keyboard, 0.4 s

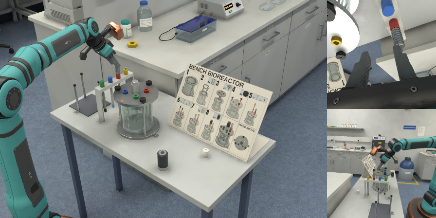R -239 797 1593, 40 86 32, -63 0 78, 38. Camera 1072, -1 55 84, 100 3 0

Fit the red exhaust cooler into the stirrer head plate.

> a2 f15 w20 i4 q17 l3
